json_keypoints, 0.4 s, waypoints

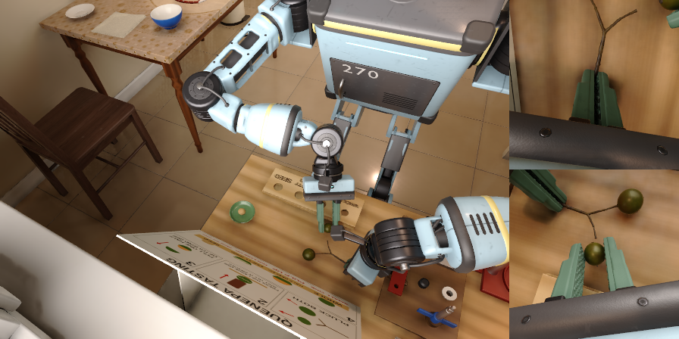R 467 14 42, 56 30 -77, 47 -88 0, 22. L 523 93 14, -5 -26 -97, -99 17 0, 3. Base. Camera 828 74 743, -50 -34 -80, -47 88 -8
{"right": {"points": [400.5, -21.6, 134.6, 457.4, 33.0, 41.7, 477.4, -4.2, 41.7]}, "left": {"points": [528.7, 123.6, 130.0, 511.7, 94.7, 14.2, 534.2, 90.8, 14.2]}, "base": [0.0, 0.0, 0.000]}

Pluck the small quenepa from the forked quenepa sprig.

{"right": {"points": [381.5, -6.1, 164.1, 409.9, 44.4, 57.2, 437.0, 15.0, 57.9]}, "left": {"points": [529.3, 123.7, 129.1, 513.8, 94.6, 13.2, 533.5, 91.3, 13.2]}}
